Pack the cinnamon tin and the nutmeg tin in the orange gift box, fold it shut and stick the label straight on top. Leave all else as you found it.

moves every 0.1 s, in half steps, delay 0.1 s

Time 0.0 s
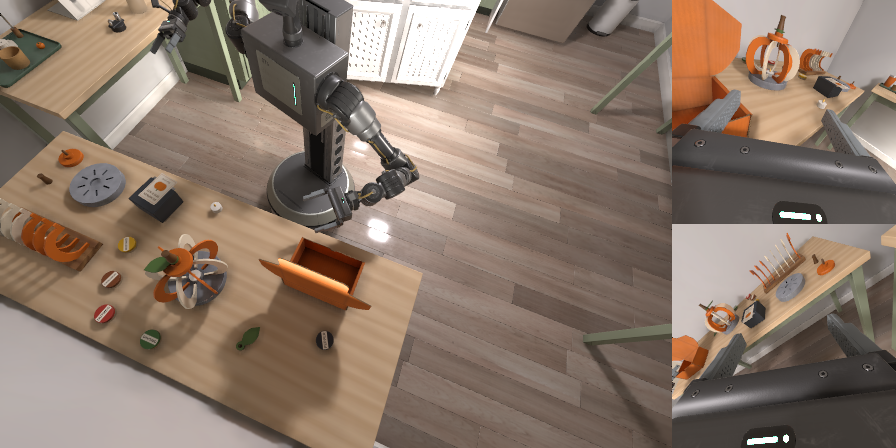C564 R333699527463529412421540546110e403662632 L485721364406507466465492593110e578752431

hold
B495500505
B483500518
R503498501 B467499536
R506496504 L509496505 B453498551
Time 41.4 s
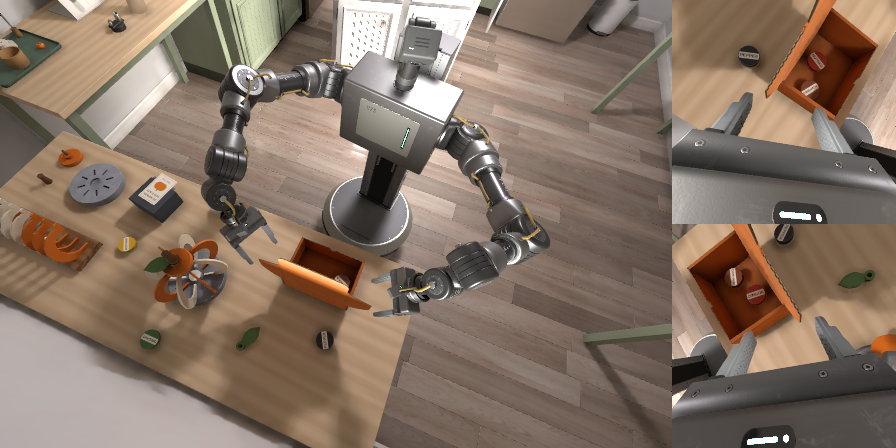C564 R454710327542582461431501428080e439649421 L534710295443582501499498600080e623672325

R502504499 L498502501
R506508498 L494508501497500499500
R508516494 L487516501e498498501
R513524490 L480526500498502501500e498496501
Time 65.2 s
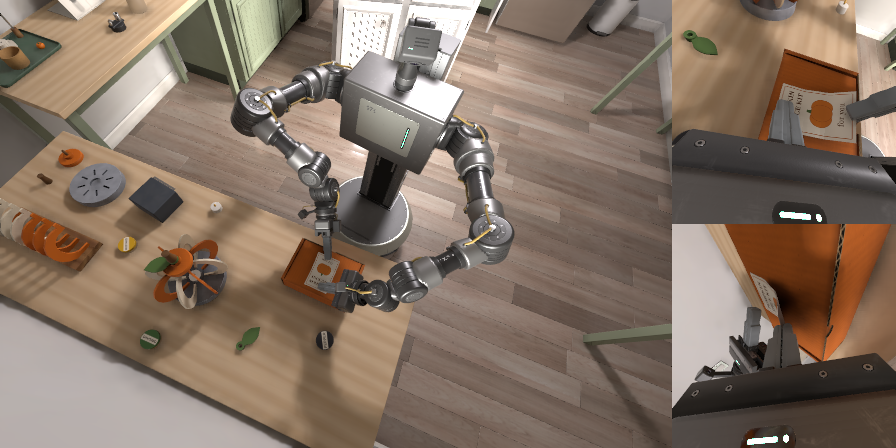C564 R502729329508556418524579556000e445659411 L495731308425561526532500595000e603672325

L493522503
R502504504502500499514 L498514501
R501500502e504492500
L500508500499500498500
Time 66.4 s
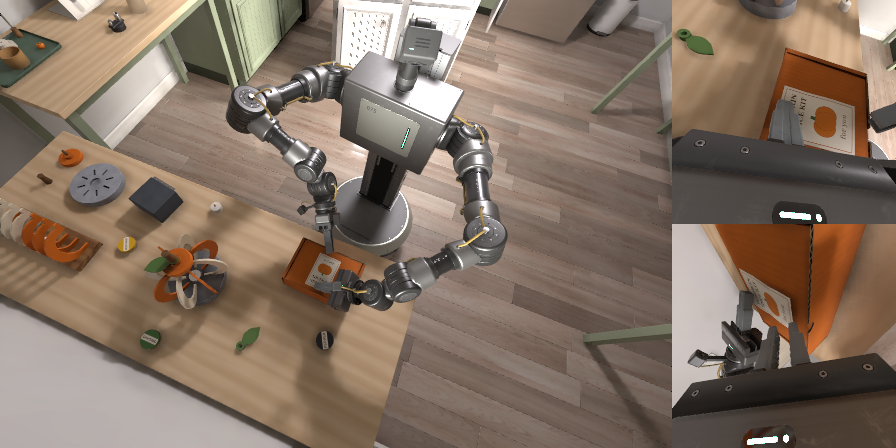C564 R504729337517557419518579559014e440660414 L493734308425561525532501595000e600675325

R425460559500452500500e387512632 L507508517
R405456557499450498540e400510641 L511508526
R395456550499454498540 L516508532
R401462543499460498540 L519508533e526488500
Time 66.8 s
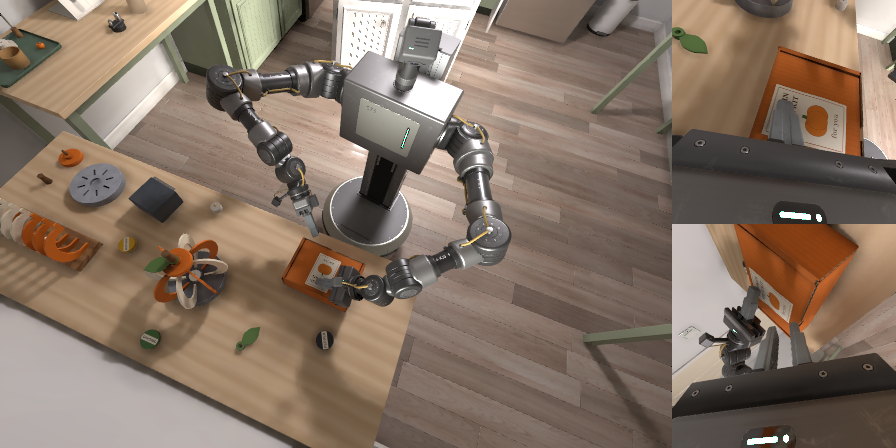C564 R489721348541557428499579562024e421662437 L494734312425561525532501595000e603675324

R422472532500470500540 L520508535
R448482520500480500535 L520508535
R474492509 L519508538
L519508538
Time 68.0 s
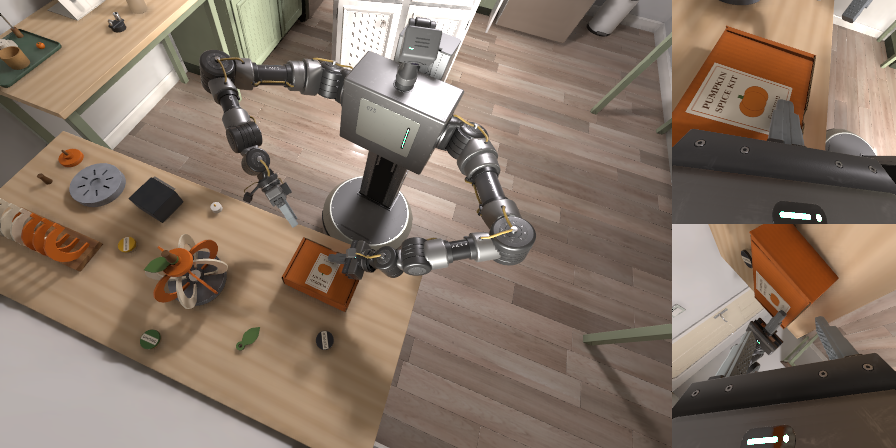C564 R475716354554556437488579560081e412663455 L504735332425561525532500595000e616672324

L503504507
hold
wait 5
R501502497
hold
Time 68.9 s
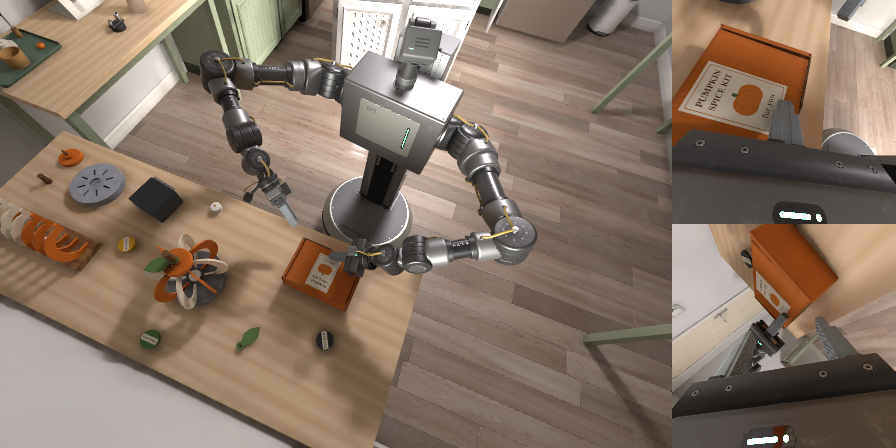C564 R475716354554556437488579560081e412663454 L504735334425561525532500595000e617672324

hold
hold
L504488500
L508470499500500500540
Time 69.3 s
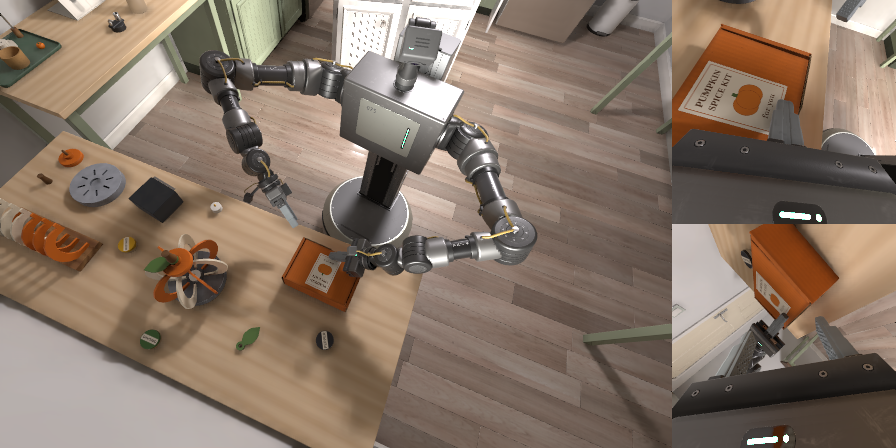C564 R475716354554556437488579560081e413663454 L504735334425561525532500595000e617672324

L525436493500500500540
L548416486500500500540e553446516
R501498502 L582408478500500500540
L609418475500500500540
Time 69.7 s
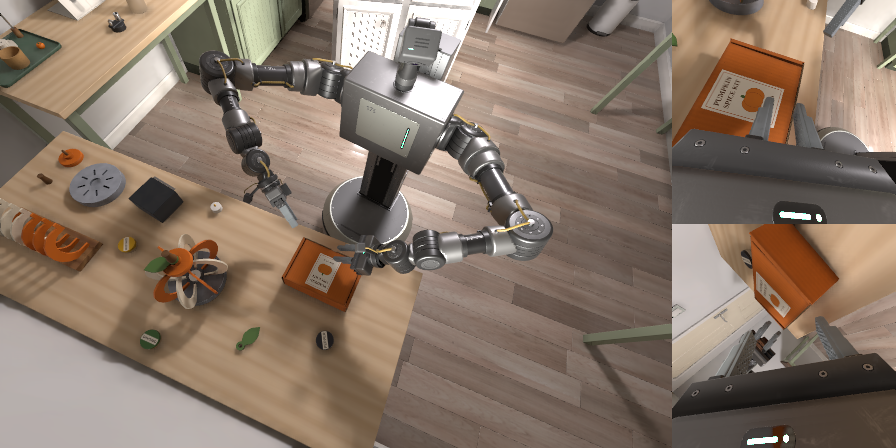C564 R475716354554556437488579560081e413663454 L510722332425561525532500595035e622666326

L625434472500500500538
L621448474
L596464480
L562478488
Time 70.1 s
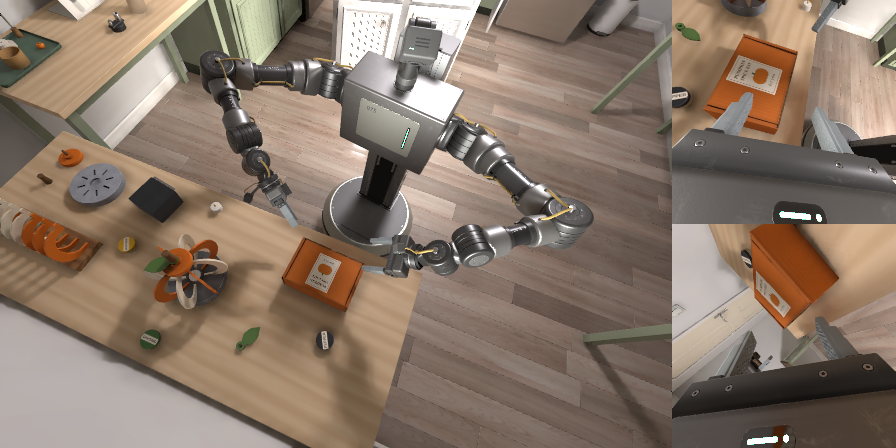C564 R475716354554556437488579560081e412663454 L533710326425561525531501595080e644661332

L531492495501502497500
hold
hold
L500500500
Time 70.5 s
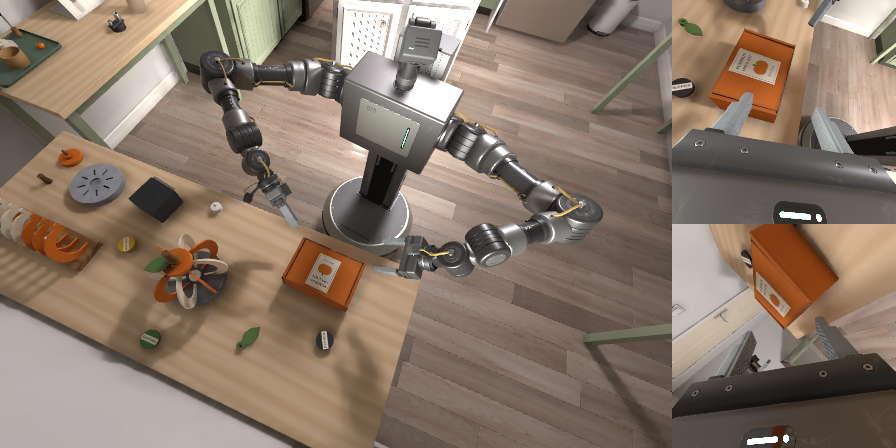C564 R475716354554556437488579560081e413663454 L539708325425562526532500595080e651661335

hold
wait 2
L503498501
hold
hold
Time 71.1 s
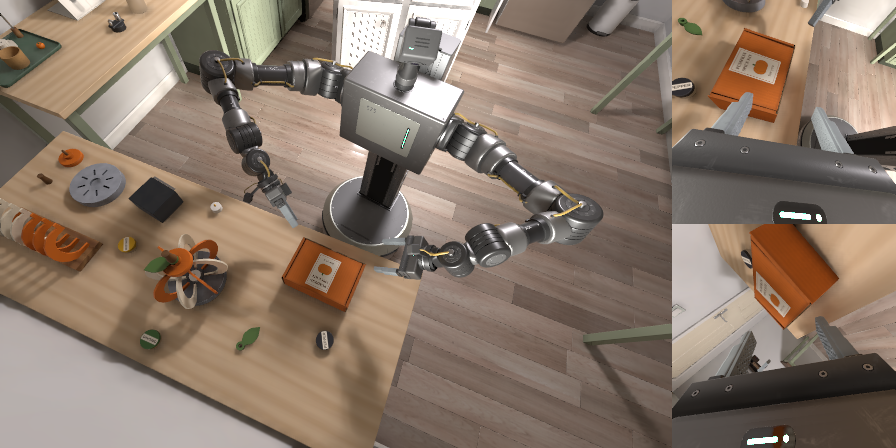C564 R475716354554556437488579560081e413663454 L539708326426562526532500595080e651661335

hold
hold
hold
hold
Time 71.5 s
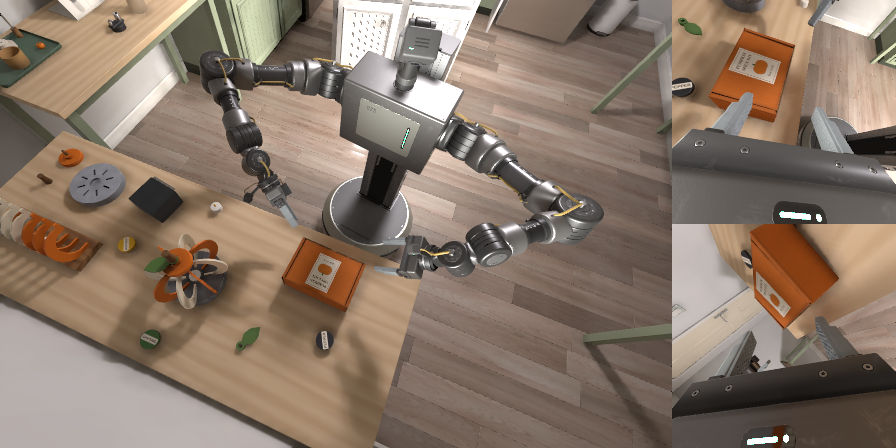C564 R475716354554556437488579560081e413663454 L539708326426562526532500595080e651661335

hold
hold
hold
hold
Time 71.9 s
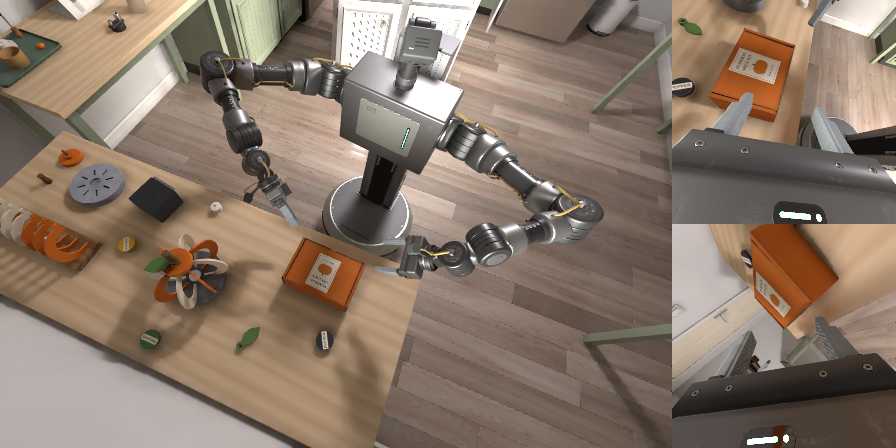C564 R475716354554556437488579560081e413663454 L539708326426562526532500595080e651661335

done
